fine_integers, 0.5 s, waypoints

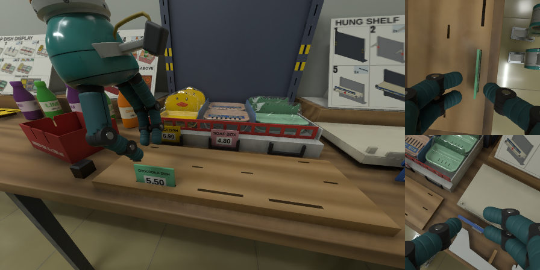R 434 -370 291, 46 32 -83, 57 -82 0, 23, tips 0 -20 145, 12 19 146, -12 20 146. L 350 143 73, 9 -20 -98, -100 -5 -8, 22, tips 0 20 145, 12 -19 147, -12 -19 147. Base. Head 11 26. Camera 193 18 174, 88 18 -44, 20 -98 0
43361,-36970,29083,-27140,-8533,-8374,2288,0,-2038,14495,1151,1947,14643,-1152,1974,14634,34980,14290,7319,21918,-21093,3113,2234,0,2047,14514,1151,-1890,14654,-1152,-1905,14659,0,0,0,2005,4552

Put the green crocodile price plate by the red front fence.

43344,-36969,29104,-27145,-8536,-8375,2333,0,-2101,14478,1152,1999,14638,-1151,1983,14629,34883,13275,3008,21958,-21153,3203,2233,0,2053,14511,1151,-1868,14647,-1151,-1882,14653,7,5,0,1992,4552
